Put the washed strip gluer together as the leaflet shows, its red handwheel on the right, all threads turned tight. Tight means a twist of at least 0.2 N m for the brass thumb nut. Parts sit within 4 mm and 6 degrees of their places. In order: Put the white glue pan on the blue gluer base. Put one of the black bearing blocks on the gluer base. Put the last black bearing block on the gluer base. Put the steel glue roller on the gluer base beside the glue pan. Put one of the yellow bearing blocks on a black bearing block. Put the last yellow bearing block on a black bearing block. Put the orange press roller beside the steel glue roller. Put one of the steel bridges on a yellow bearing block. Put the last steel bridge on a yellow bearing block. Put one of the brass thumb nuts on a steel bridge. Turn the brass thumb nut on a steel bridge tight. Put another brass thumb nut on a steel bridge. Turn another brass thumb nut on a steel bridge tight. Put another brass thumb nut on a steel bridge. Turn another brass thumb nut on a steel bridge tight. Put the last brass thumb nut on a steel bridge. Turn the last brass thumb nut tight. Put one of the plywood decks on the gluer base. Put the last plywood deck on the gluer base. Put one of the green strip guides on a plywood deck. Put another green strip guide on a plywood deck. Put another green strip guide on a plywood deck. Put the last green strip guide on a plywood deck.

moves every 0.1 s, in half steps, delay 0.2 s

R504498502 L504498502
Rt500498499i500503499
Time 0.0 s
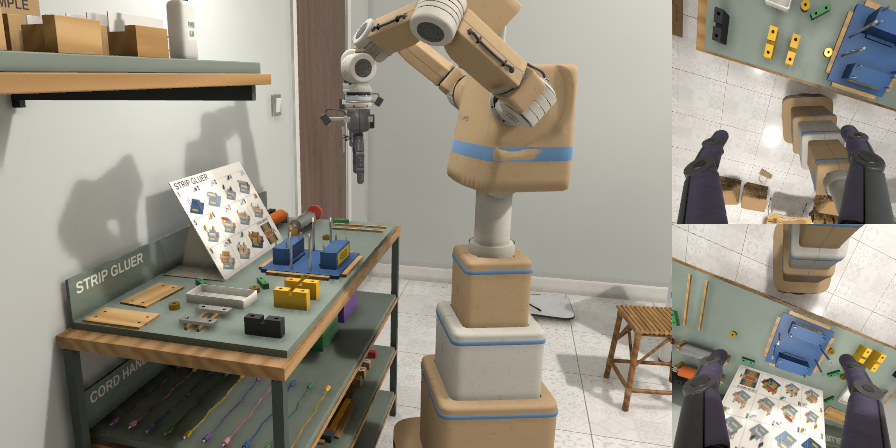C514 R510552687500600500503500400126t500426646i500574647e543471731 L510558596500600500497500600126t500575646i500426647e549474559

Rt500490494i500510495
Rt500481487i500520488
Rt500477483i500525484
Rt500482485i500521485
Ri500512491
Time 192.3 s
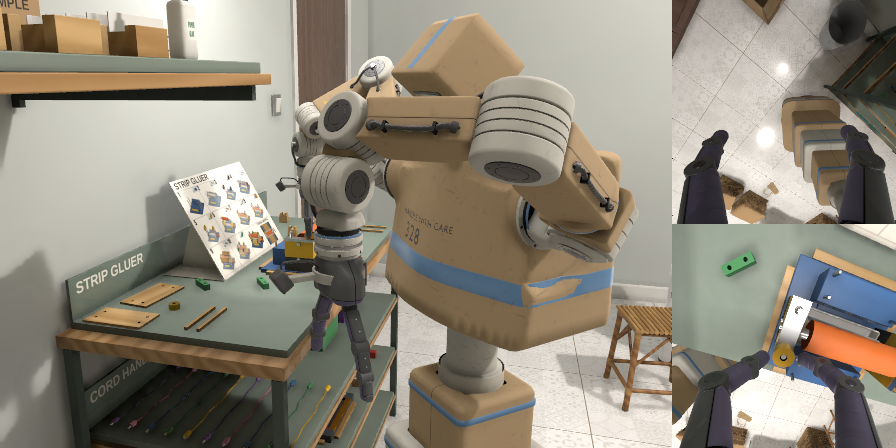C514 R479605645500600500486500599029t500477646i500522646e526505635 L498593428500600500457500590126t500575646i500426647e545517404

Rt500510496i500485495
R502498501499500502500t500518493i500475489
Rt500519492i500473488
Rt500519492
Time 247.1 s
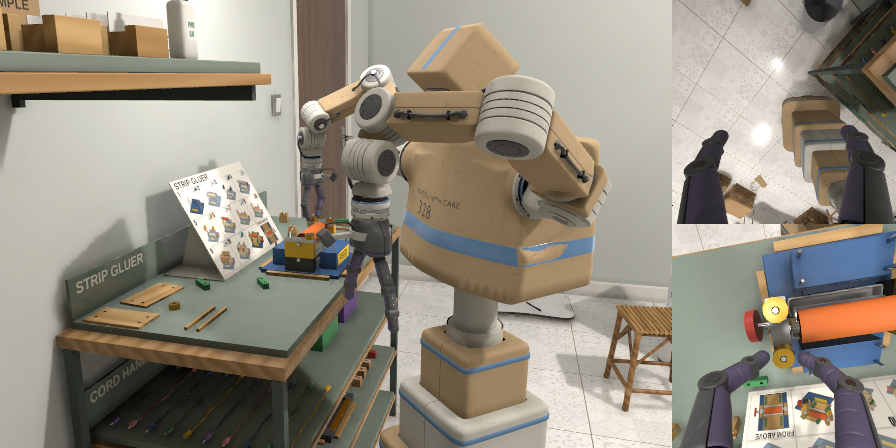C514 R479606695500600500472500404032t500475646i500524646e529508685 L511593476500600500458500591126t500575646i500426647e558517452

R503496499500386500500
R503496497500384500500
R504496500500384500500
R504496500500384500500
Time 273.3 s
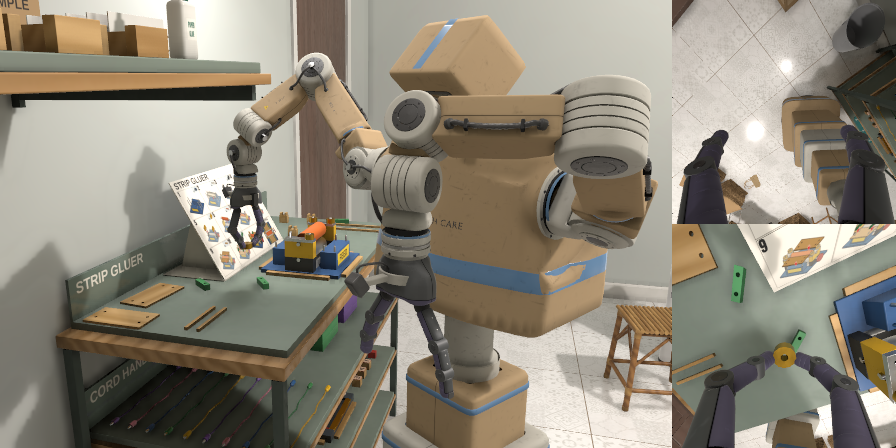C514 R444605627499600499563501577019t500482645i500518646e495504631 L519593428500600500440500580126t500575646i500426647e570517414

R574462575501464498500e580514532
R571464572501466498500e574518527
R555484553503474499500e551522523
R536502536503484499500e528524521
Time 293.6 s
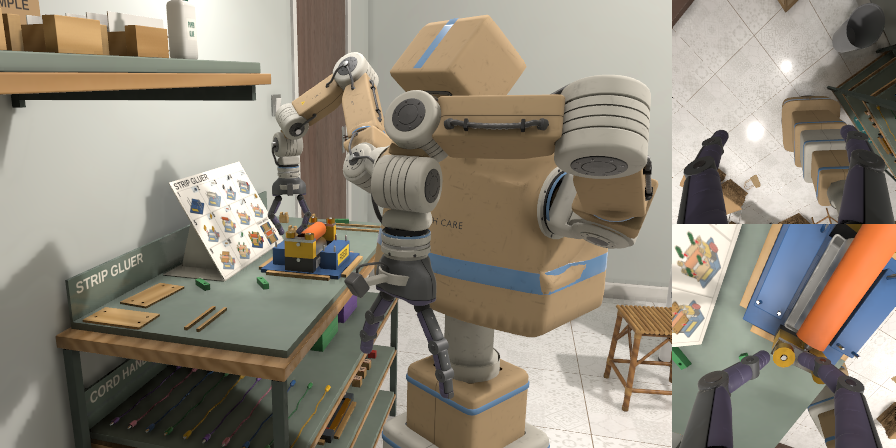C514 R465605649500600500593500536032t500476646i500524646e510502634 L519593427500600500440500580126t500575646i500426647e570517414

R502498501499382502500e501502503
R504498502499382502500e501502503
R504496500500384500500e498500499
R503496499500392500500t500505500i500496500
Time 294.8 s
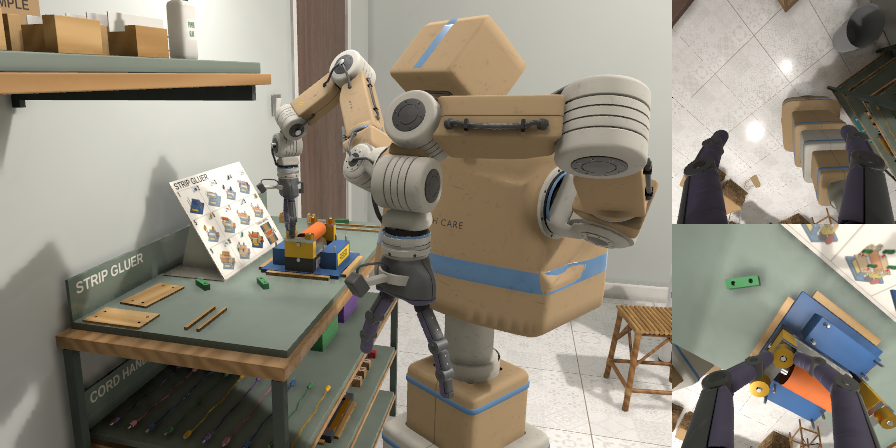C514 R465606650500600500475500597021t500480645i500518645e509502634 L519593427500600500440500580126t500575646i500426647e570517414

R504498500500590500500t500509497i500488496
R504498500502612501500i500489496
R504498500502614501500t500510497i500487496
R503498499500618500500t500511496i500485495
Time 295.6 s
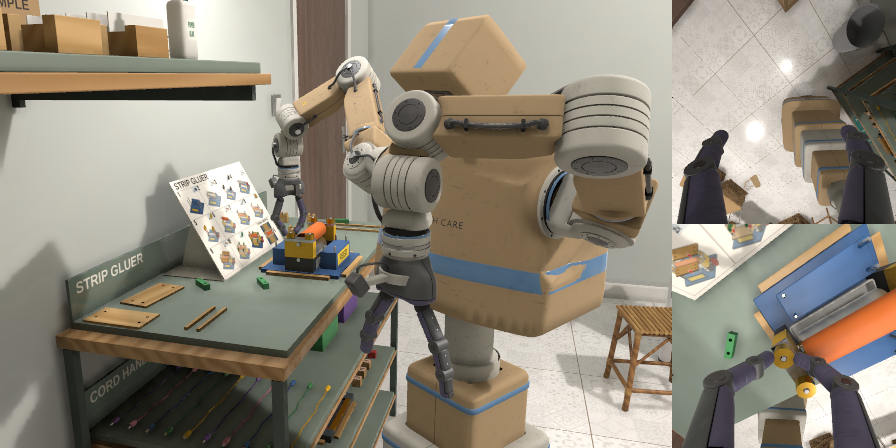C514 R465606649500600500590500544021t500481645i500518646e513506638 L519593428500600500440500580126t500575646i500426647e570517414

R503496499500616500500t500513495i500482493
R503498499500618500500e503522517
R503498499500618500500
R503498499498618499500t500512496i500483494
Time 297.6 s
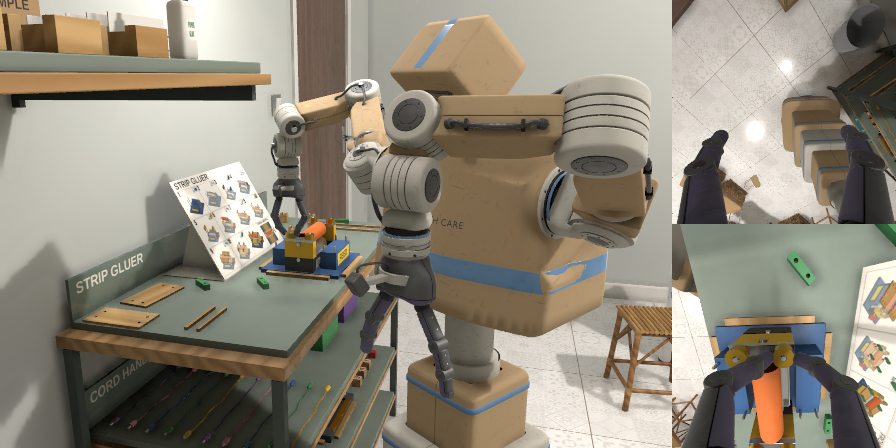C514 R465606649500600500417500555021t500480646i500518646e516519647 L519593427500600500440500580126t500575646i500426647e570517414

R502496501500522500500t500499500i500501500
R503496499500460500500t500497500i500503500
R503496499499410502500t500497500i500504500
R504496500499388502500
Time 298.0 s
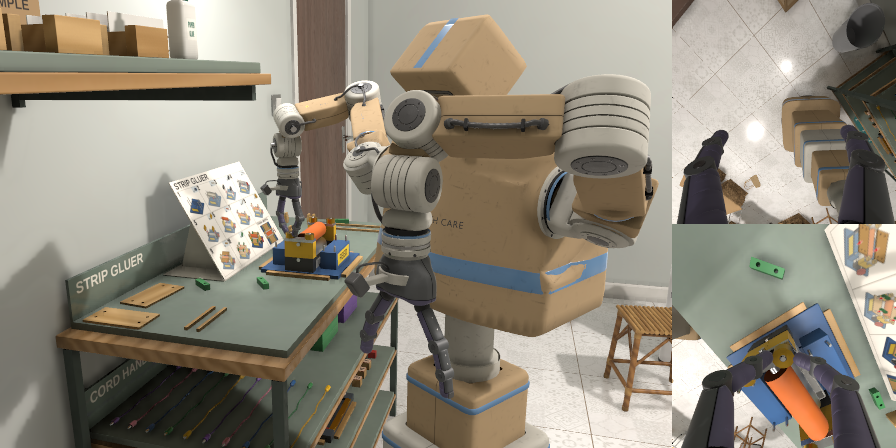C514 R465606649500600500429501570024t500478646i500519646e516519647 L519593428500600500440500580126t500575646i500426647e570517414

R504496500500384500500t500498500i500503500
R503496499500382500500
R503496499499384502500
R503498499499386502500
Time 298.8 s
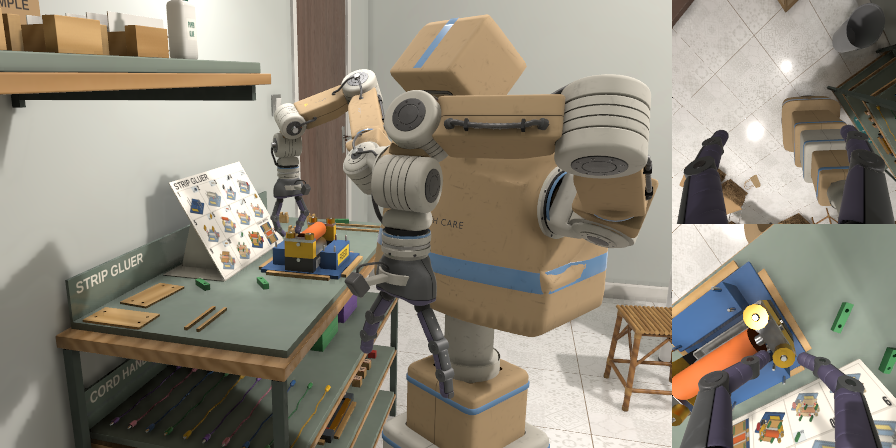C514 R465606649500600500436500423032t500476646i500524647e515512643 L519593428500600500440500580126t500575646i500426647e570517414

R504498500500384500500
R504498500502384501500
R503496499499382502500
R503496499499384502500
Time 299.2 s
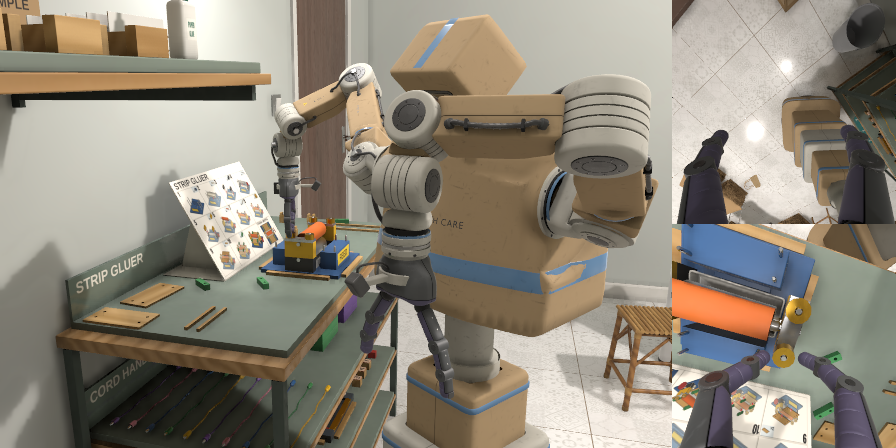C514 R465606649500600500515500401032t500476646i500524647e514509640 L519593428500600500440500580126t500575646i500426647e570517414

R504496502500384500500
R504498502500384500500
R503496499499382502500
R503496499499384502500
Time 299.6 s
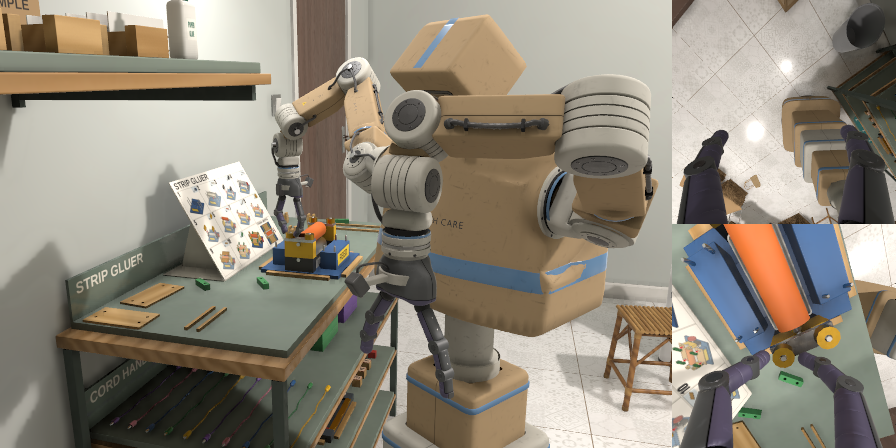C514 R465606649501600500584499445032t500476646i500524647e512505638 L519593427500600500440500580126t500575646i500426647e570517414

R504496500501382503500
R502498501502382501500
R502498501500384500500
R502498501500384500500e491494491
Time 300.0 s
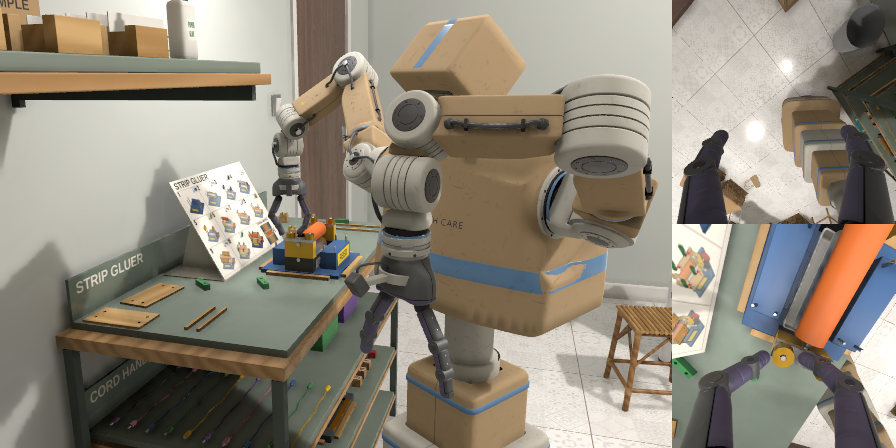C514 R465606649500600500597500526032t500476646i500524647e510502634 L519593427500600500440500580126t500575646i500426647e570517414

R502496501499392502500t500505500i500494500
R504498500499432502500e500502500
R504498500500472500500t500501500i500498500
Rt500507498i500489496
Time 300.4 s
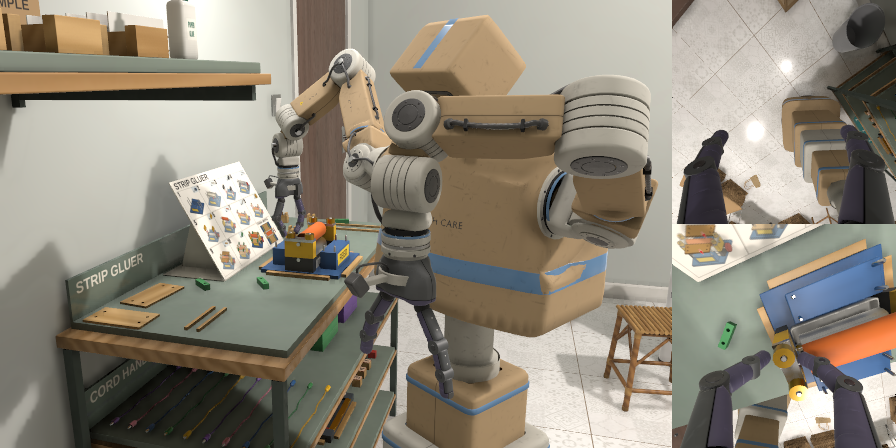C514 R465606650500600500557500582025t500479646i500521647e509501633 L519593427500600500440500580126t500575646i500426647e570517414

R502498501500500500500t500502500i500499500
Rt500501500i500498500
Rt500504499i500492498
R503498499500508500500t500509497i500486495
R503498499500546500500t500508497i500488496
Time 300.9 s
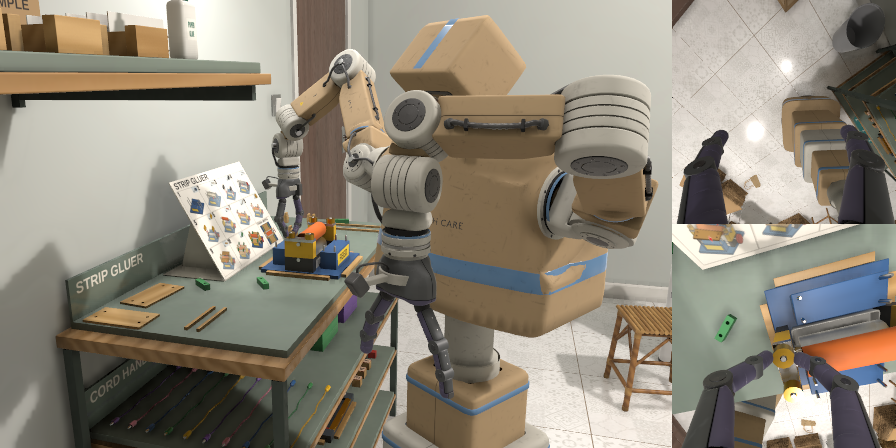C514 R465606649500600500555500584023t500480646i500519647e509501633 L519593427500600500440500580126t500575646i500426647e570517414

R503498499500588500500t500506498i500491497
R503498499500612500500t500504499i500493498
R503496499500616500500i500494498
R503498499500614500500t500503499i500495498
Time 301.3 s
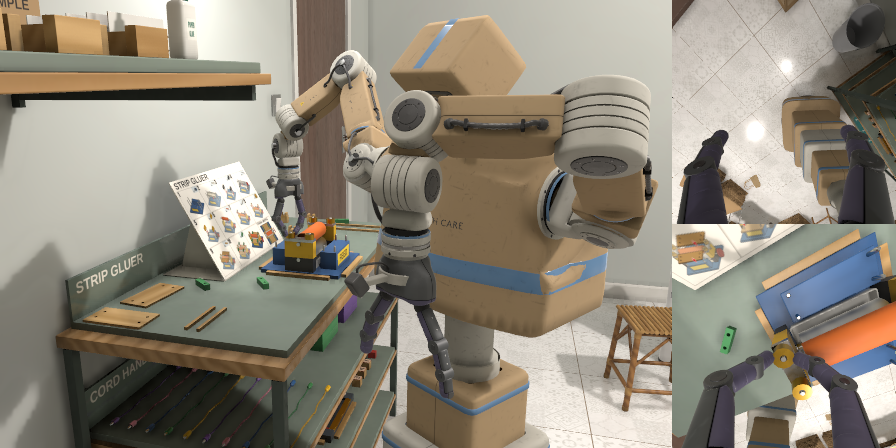C514 R465606649500600500585500553021t500481646i500518646e510503635 L519593428500600500440500580126t500575646i500426647e570517414

R503498499500618500500i500495499
R503498499500616500500t500502499i500496499
R503498499500616500500t500504499i500494499
R503498499501616498500i500494498
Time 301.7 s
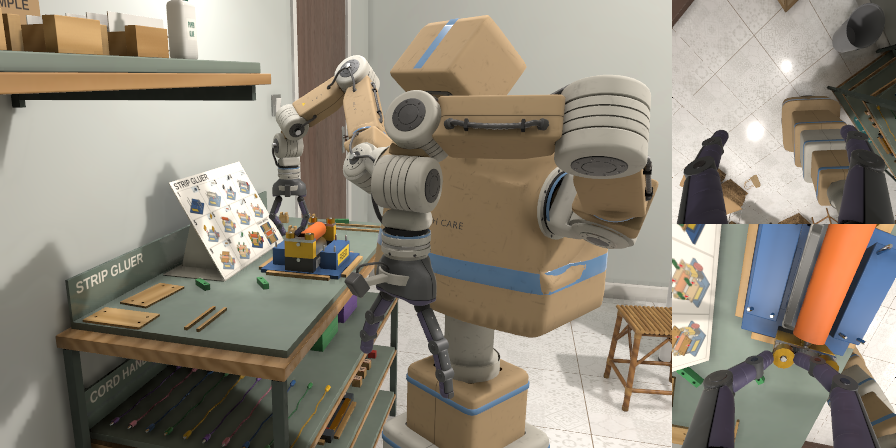C514 R465606649500600499596500473022t500480646i500518647e513506638 L519593427500600500440500580126t500575646i500426647e570517414

R502498501501616498500i500493498
R502498501500614500500i500494498
R503498499500616500500t500503499i500495498
R503498499500618500500t500502500i500496499
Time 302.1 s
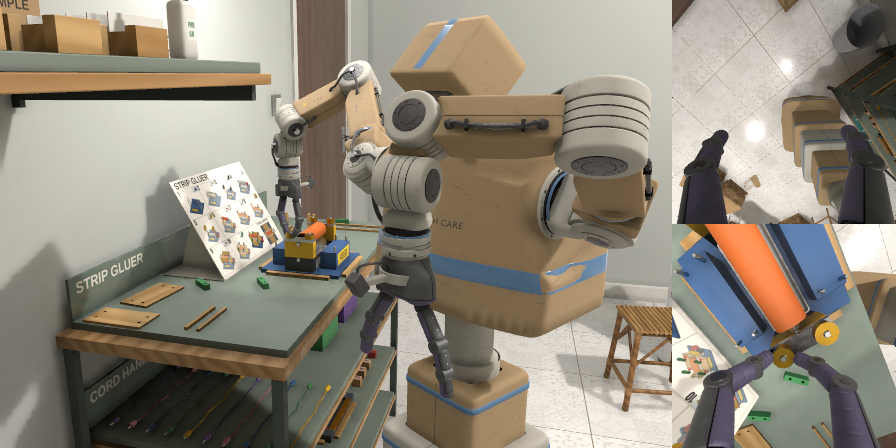C514 R465606649500600500545500411021t500480646i500518647e514509641 L519593427500600500440500580126t500575646i500426647e570517414

R503498499500616500500i500497499
R503498499500614500500i500496499
R502498501500616500500
R502498501500616500500t500502499i500497499
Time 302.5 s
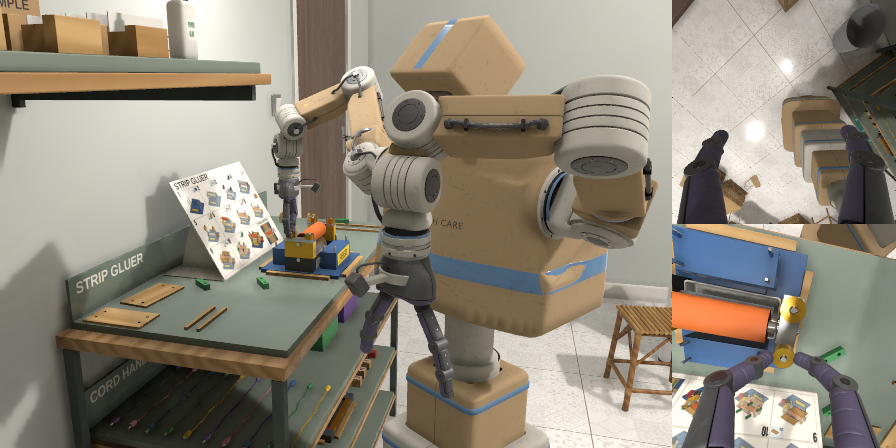C514 R465606649500600500464500407022t500480646i500518647e516513643 L519593428500600500440500580126t500575646i500426647e570517414

R502498501500618500500
R502498501500616500500i500498499
R502496501500616500500
R503496499500616500500t500504499i500495499
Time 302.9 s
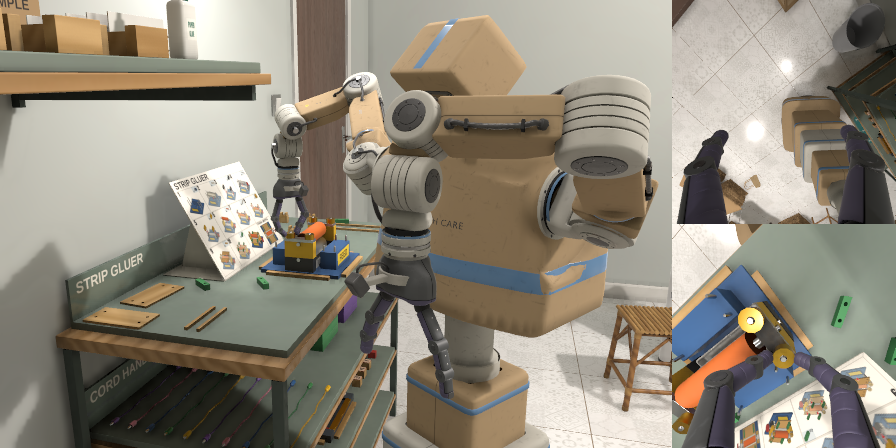C514 R465606649500600500407500465022t500480646i500519647e516516645 L519593427500600500440500580126t500575646i500426647e570517414

R503498499500618500500t500507498i500490497
R503498499500616500500t500509497i500488496
R503498499500610500500t500506498i500492497e497502501
R503496499500572500500t500502499i500498499
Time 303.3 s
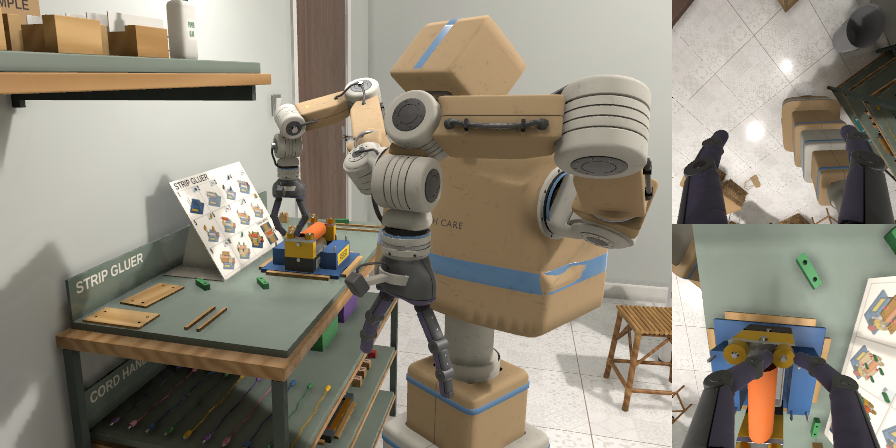C514 R465606649500600500411500545021t500480646i500518646e517519647 L519593427500600500440500580126t500575646i500426647e570518414

R503494499500520500500t500498500i500502500
R503496499500458500500t500496500i500503500
R502496501500410500500t500495500i500504500
R503496499499388502500t500497500
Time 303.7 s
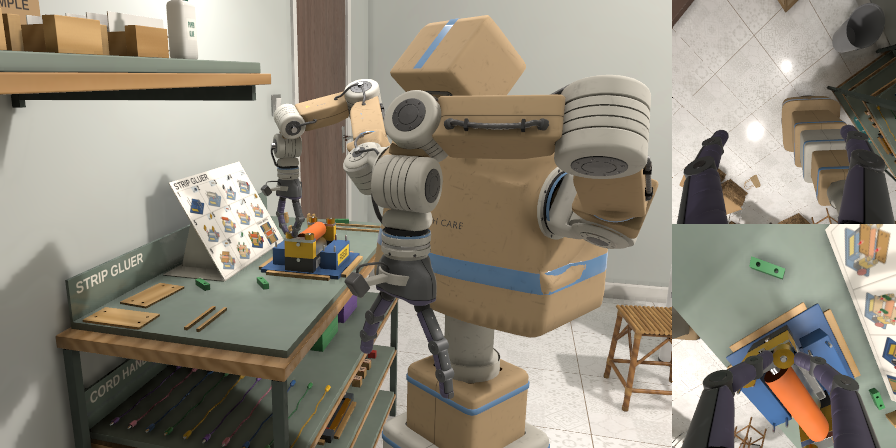C514 R465606649500600500432500574024t500479646i500520647e516518646 L519593427500600500440500580126t500575646i500426647e570518414

R504496500499382502500i500503500
R504496500500382500500
R502496501500380500500
R503498499500380500500
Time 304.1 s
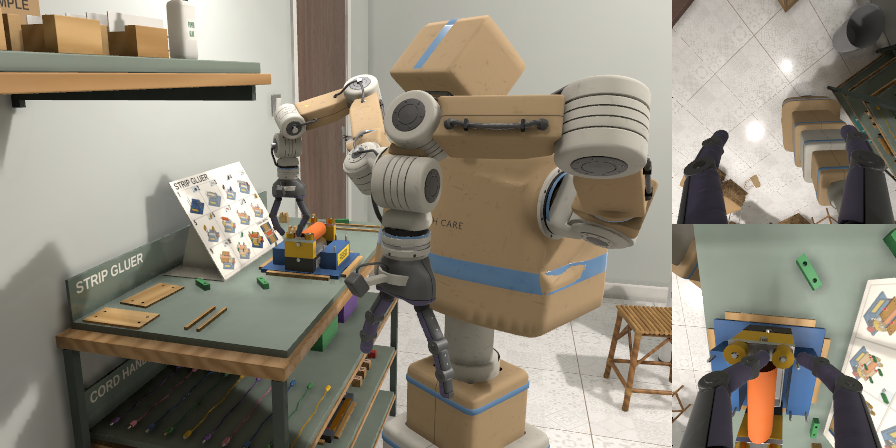C514 R465606649500600500400500504031t500475646i500523647e516515644 L519593427500600500440500580126t500575646i500426647e570517414

R503498499500388500500t500505500i500495500
R503498499500428500500
Rt500505500
R503500499t500505500i500495500
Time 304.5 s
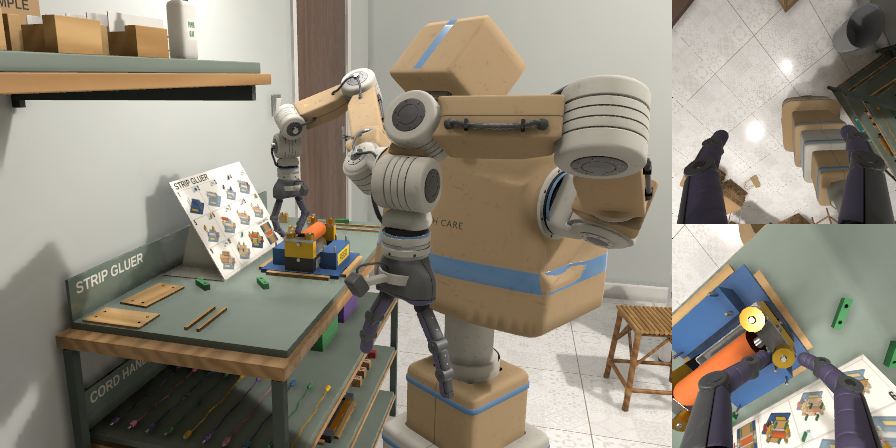C514 R465606649500600500428500431028t500477646i500522647e515512642 L519593427500600500440500580126t500575646i500426647e570517414

R503498499499500502500t500506498i500493498
R503498499t500517493i500476490
Rt500527486i500462478
Rt500529484i500460475
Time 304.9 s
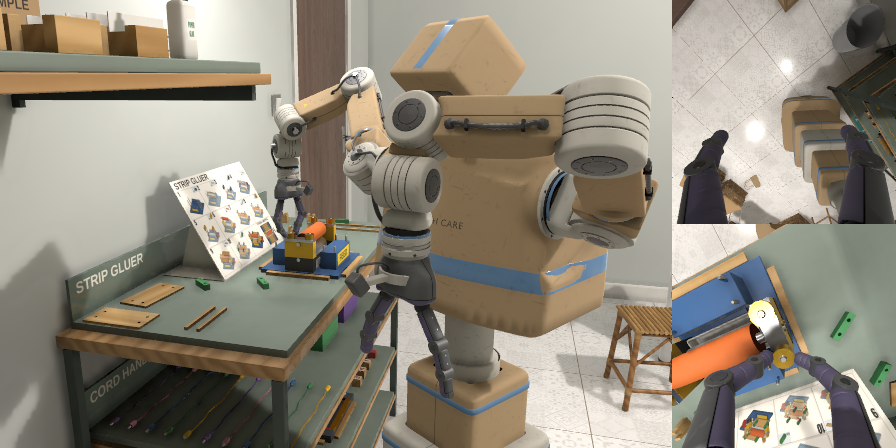C514 R465606649500600500432500427022t500480646i500518647e515512642 L519593428500600500440500580126t500575646i500426647e570517414

Rt500529484i500460475
R503496499500520500500t500529485
R503496499500552500500i500459475
R502496501500578500500t500530484i500458474
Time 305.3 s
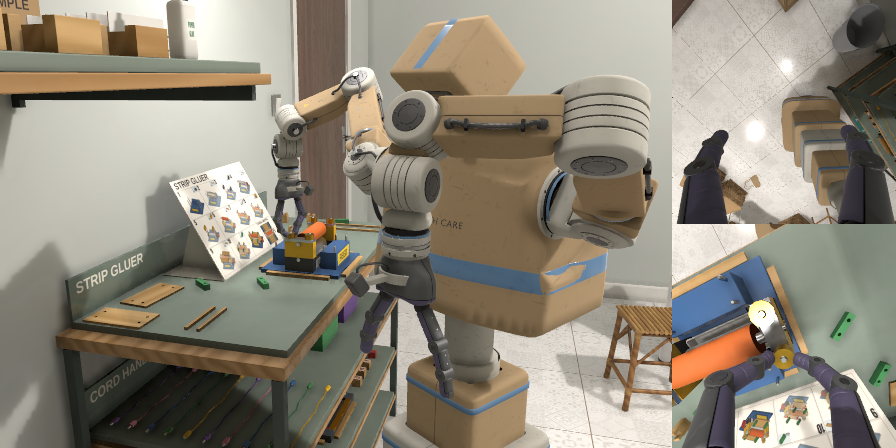C514 R465607649500600500429500430018t500482645i500517646e515512643 L519593428500600500440500580126t500575646i500426647e570518414

R502496501500588500500
R502496501500570500500
R502496501500536500500
R503496499500512500500
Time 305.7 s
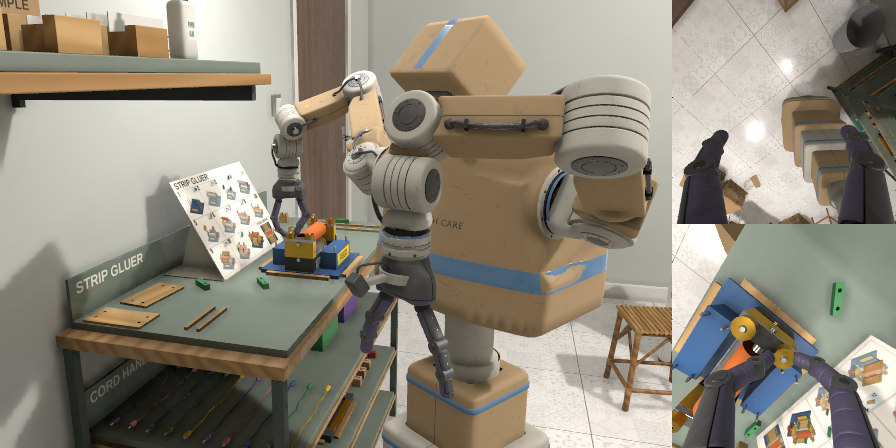C514 R465607649500600500403500476019t500482645i500517646e516514644 L519593427500600500440500580126t500575646i500426647e570518414

hold
hold
R502496501500540500500
R502496501500574500500
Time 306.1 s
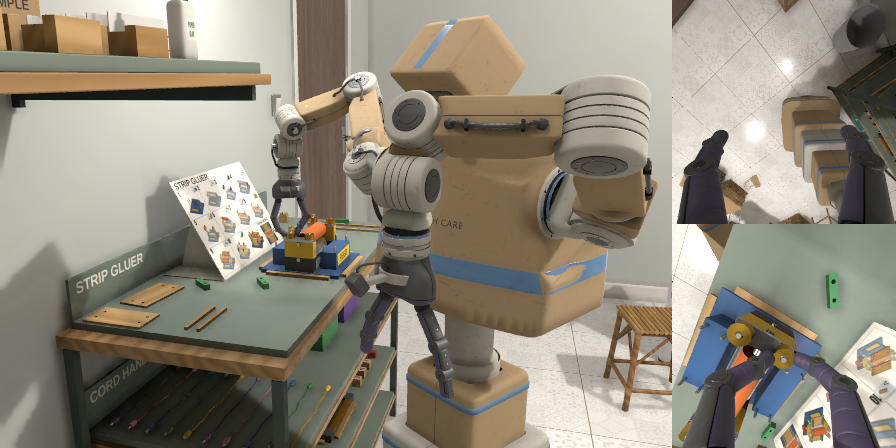C514 R465607649500600499402500480019t500482645i500517646e516515644 L519593428500600500440500580126t500575646i500426647e570518414

R502496501500558500500
R502496501502526501500
hold
R501496498500504500500
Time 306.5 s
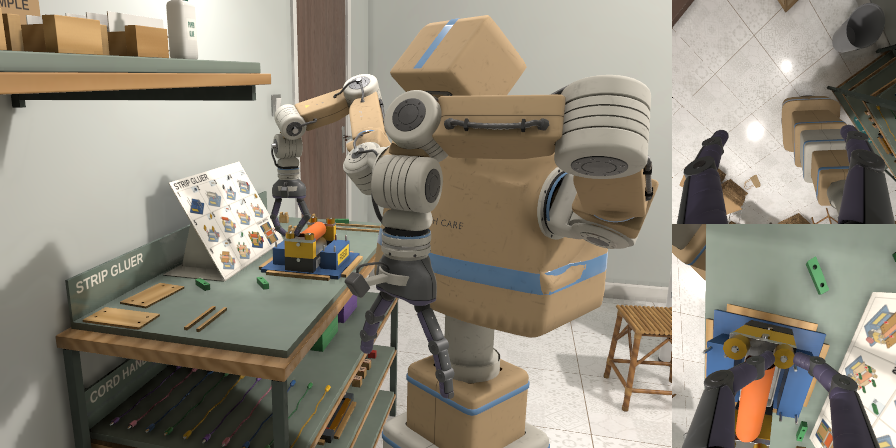C514 R465607649500600500401500514019t500482645i500518646e516516645 L519593428500600500440500580126t500575646i500426647e570518414

hold
hold
R503496499500542500500
R502496501500576500500
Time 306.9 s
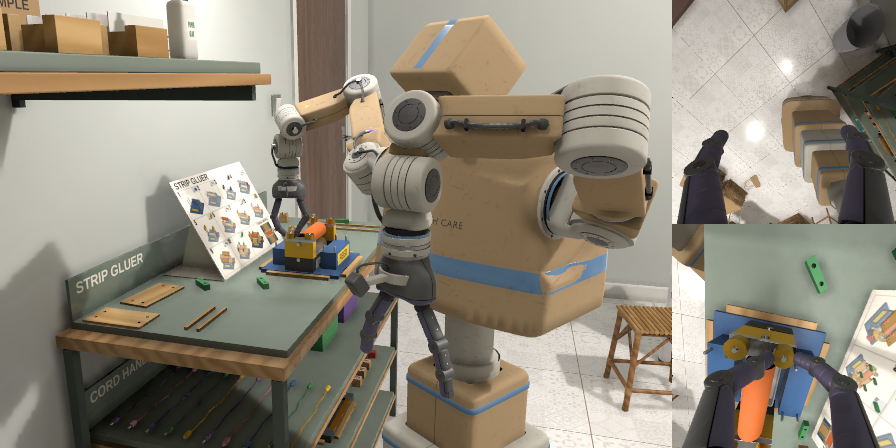C514 R465607649500600500401500514019t500482645i500518646e516516645 L519593428500600500440500580126t500575646i500426647e570518414

R500496496499560502500
R498496490500526500500t500528486i500461476
Rt500527486i500463477
Rt500526487i500464478
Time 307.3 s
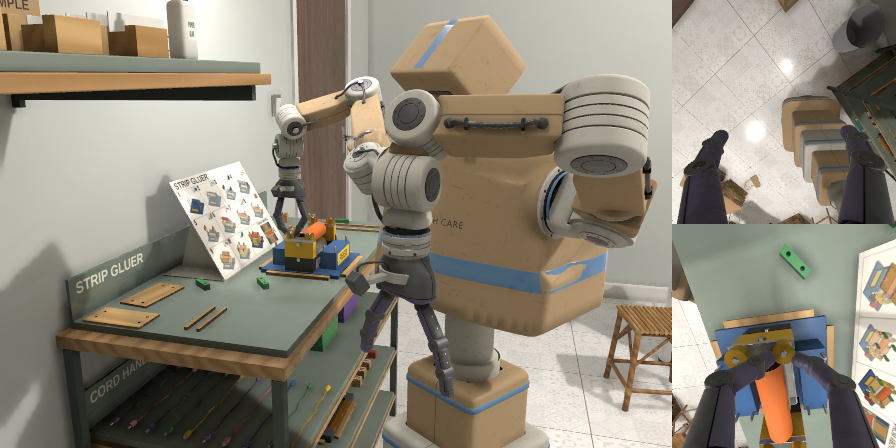C514 R466607651500600501412500548017t500482645i500516646e517517646 L519593428500600500440500580126t500575646i500426647e570518414

R498496490497500501500t500520491i500472485
Rt500507498i500490497
Rt500499500i500501500
Rt500497500i500502500
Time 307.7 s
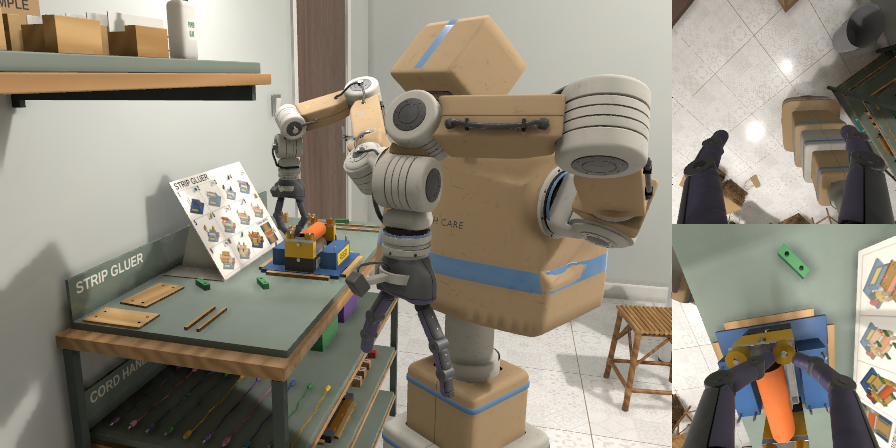C514 R466607651500600500412500548019t500482645i500517646e516517646 L519593428500600500440500580126t500575646i500426647e570518414

Rt500496500i500504500
Rt500495500i500506500
Ri500506500
Rt500499500i500503500
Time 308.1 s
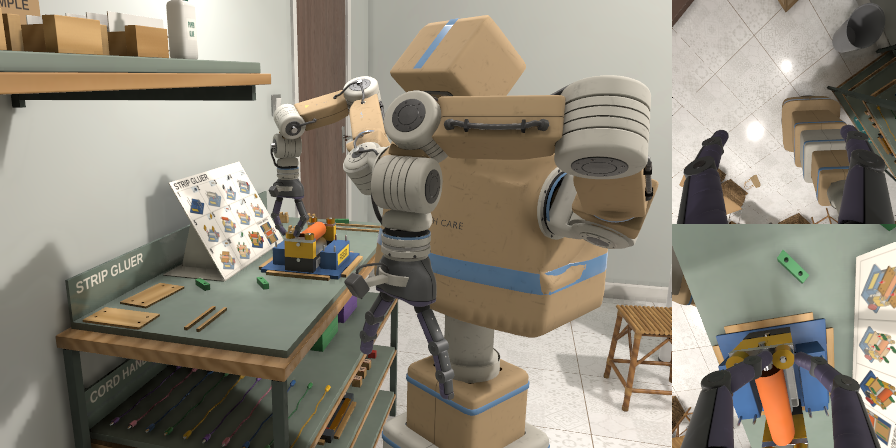C514 R465606649500600500412500548027t500477646i500521646e516517646 L519593427500600500440500580126t500575646i500426647e570518414

hold
hold
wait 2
R503478499
R503458499
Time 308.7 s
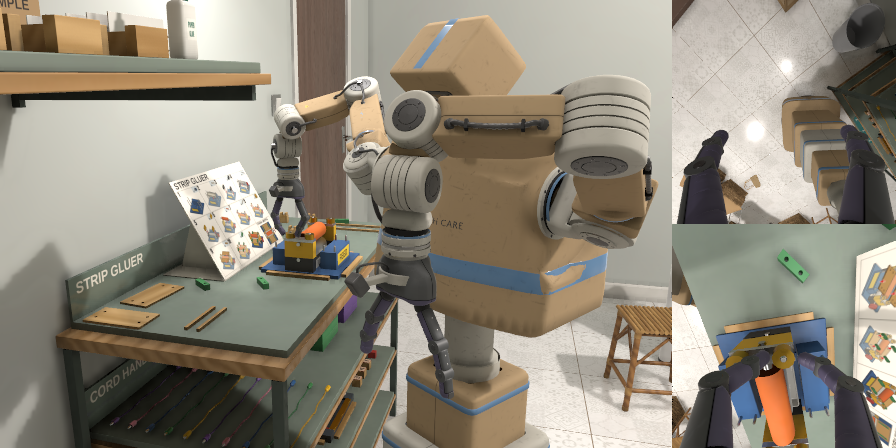C514 R465607649500600500412500548032t500476646i500524647e516517646 L519593427500600500440500580126t500575646i500426647e570517414

R503448499
R503452499
R502470501
R504486502
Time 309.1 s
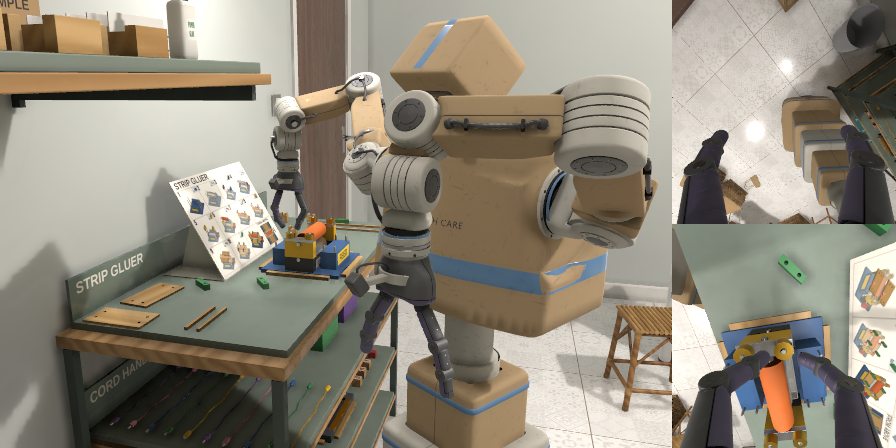C514 R465599649500600500412500548032t500476646i500524647e517513643 L519593427500600500440500580126t500575646i500426647e570517414

hold
hold
R503498499 B500500501
B501501509
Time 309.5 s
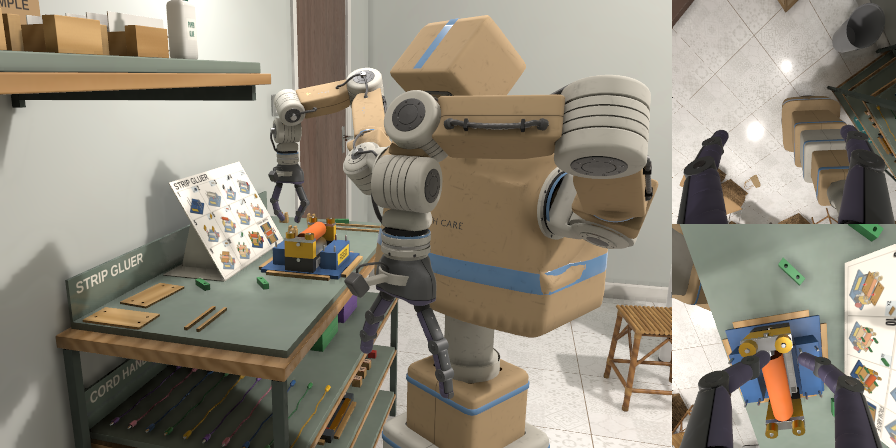C514 R465596650500600500412500548032t500476646i500524647e518512643 L519593428500600500440500580126t500575646i500426647e570517414

B504501523
B506502539
B508503553
B509504564
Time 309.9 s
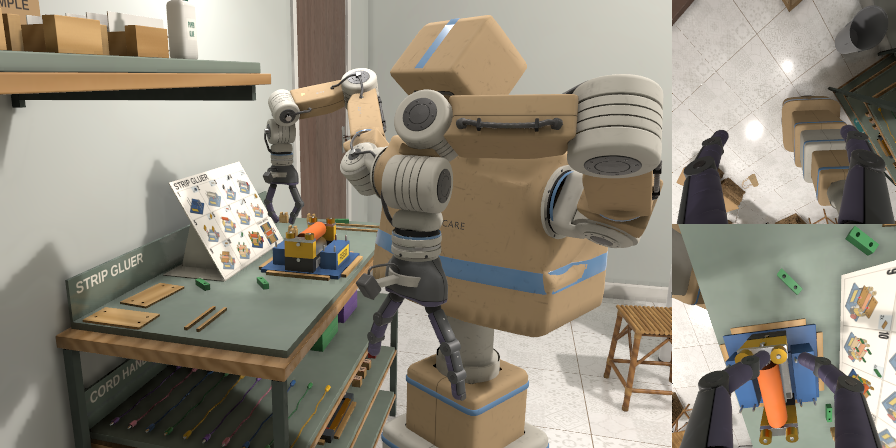C514 R457597642500600500410500543032t500476646i500524647e510512638 L524593424500600500435500576126t500575646i500426647e576518413

B510504569
B511505571
B510505568
B509504562
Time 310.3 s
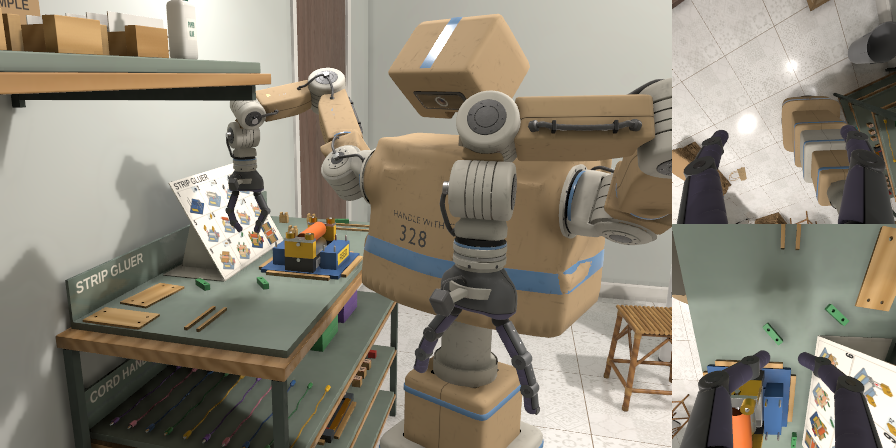C514 R435597615500600500403500524032t500476646i500524647e488512622 L544593414500600500422500562126t500575646i500426647e597518414

B507503550
B505502534
B503501518
hold
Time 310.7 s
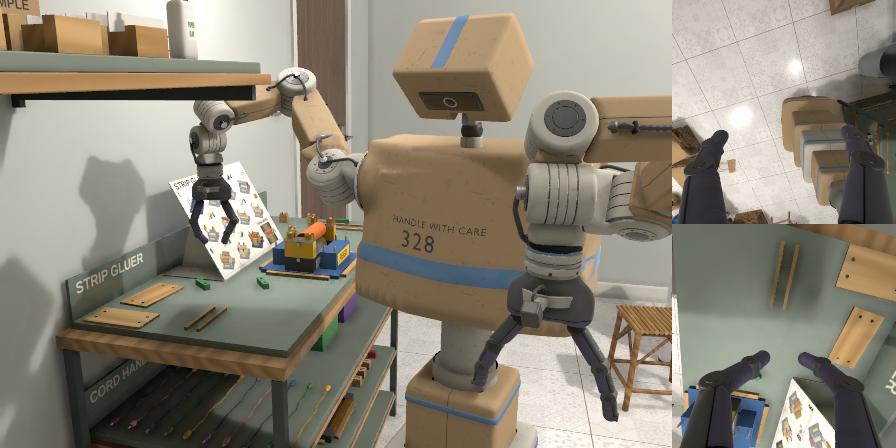C514 R423597592500600500400500510032t500476646i500524647e474512607 L560593409500600500413500550126t500575646i500426647e612517417

hold
hold
hold
R494500495500484500500t500497500i500502500
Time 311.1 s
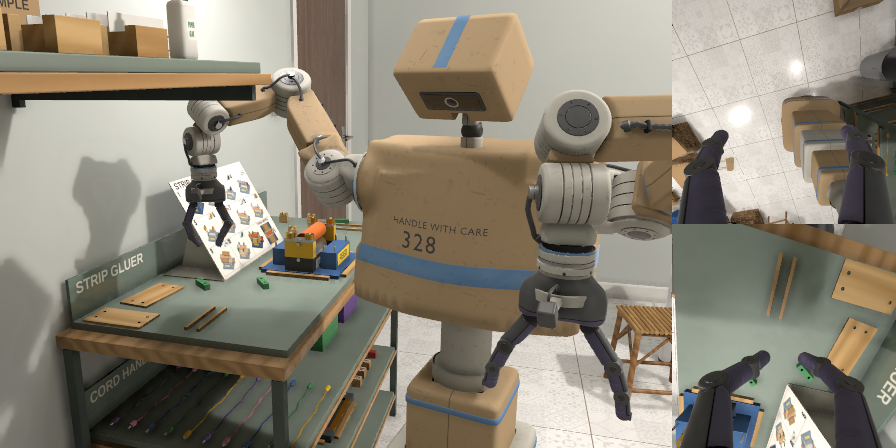C514 R422597590500600500400500509032t500476646i500524647e473512605 L561593409500600500413500549126t500575646i500426647e613517417

R484504493500468500500t500494500i500506500
R480508491500460500500t500494500
R480508491500460500500t500495500i500505500
R480506491499460502500t500495500i500505500
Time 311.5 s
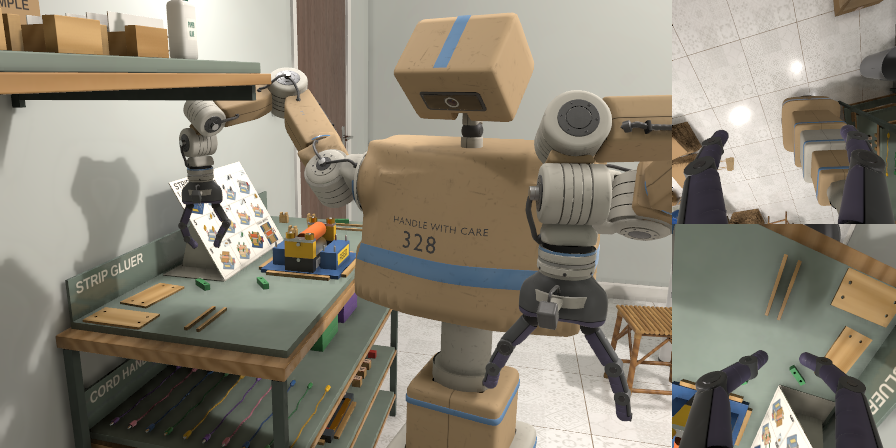C514 R419598589501600500400501490041t500471646i500528647e469512604 L561593409500600500413500549126t500575646i500426647e613517417

R480506491499460502500t500495500i500506500
R482506492500460500500t500494500i500506500
R480506491500460500500t500495500i500506500
R480508491500460500500t500495500i500506500
